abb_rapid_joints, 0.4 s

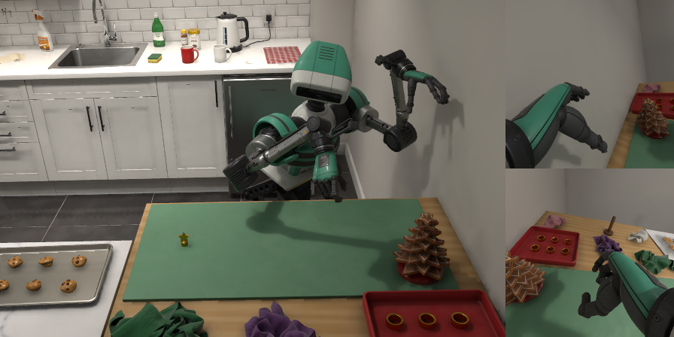R joints 105 68 -53 99 59 -102 84, 570 -409 237, 37 21 -90, 51 -86 1, 29, tips 16 16 107, 16 78 107, 6 44 74, -10 40 66, -21 39 59. L joints 95 -9 -16 102 10 -108 37, 546 4 391, 51 -38 -77, -85 -6 -53, 96, tips 15 12 123, 21 -106 124, 4 -106 125, -12 -107 122, -28 -104 102. Torso joints 167. Base. Camera 1427 -1484 1093, -66 57 -49, 66 75 -3
T_ROB_R: MoveAbsJ [105.3,68.3,-52.9,98.7,58.5,-101.7,83.6], vmax, fine, tool0;
T_ROB_R: g_MoveTo 29.4;
T_ROB_R: Set_thumb [16.4,16.4,106.7];
T_ROB_R: Set_index [16.4,78.0,107.2];
T_ROB_R: Set_middle [6.2,43.7,73.8];
T_ROB_R: Set_ring [-9.8,40.4,65.9];
T_ROB_R: Set_little [-21.2,38.7,59.4];
T_ROB_L: MoveAbsJ [94.6,-8.5,-16.0,101.5,9.9,-108.0,37.5], vmax, fine, tool0;
T_ROB_L: g_MoveTo 96.0;
T_ROB_L: Set_thumb [15.2,12.0,123.1];
T_ROB_L: Set_index [21.1,-105.7,124.2];
T_ROB_L: Set_middle [4.0,-106.3,125.3];
T_ROB_L: Set_ring [-12.5,-106.9,121.5];
T_ROB_L: Set_little [-28.1,-104.4,102.2];
Set_torso [166.9];
Set_base [0.0,0.0,0.0];

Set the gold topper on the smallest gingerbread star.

T_ROB_R: MoveAbsJ [100.5,92.7,-47.0,107.3,75.9,-93.0,70.4], vmax, fine, tool0;
T_ROB_R: g_MoveTo 29.2;
T_ROB_R: Set_thumb [16.3,16.2,106.6];
T_ROB_R: Set_index [16.5,78.1,107.2];
T_ROB_R: Set_middle [6.2,43.5,73.1];
T_ROB_R: Set_ring [-9.8,40.4,65.5];
T_ROB_R: Set_little [-20.9,38.8,59.6];
T_ROB_L: MoveAbsJ [94.4,-8.5,-16.1,101.7,9.8,-108.0,37.5], vmax, fine, tool0;
T_ROB_L: Set_thumb [15.1,12.0,123.1];
Set_base [-0.1,0.0,0.0];
